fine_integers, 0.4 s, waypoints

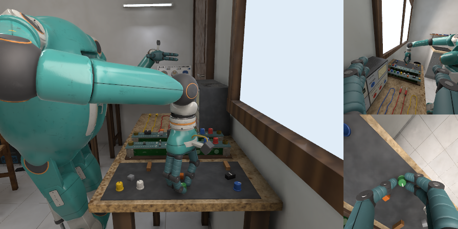R 446 -352 19, 1 0 -100, -67 -74 0, 15, tips 0 -16 145, 12 16 147, -12 16 147. L 368 293 339, 29 -96 -7, -96 -29 4, 126, tips 0 75 145, 12 -74 147, -12 -74 147. Base. Camera 425 -809 314, -1 97 -25, 100 1 -2
44622,-35167,1906,-29290,11351,-200,1467,0,-1587,14547,1152,1582,14689,-1151,1598,14685,36835,29299,33914,14964,-10626,13480,12610,0,7515,14544,1152,-7410,14652,-1151,-7410,14652,0,0,0

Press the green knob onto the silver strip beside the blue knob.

44628,-35174,1923,-29291,11351,-203,0,0,-1378,14461,1151,1217,14707,-1151,716,14697,36825,29297,33940,14963,-10625,13480,12610,0,7516,14544,1152,-7410,14652,-1152,-7410,14652,1,-1,0
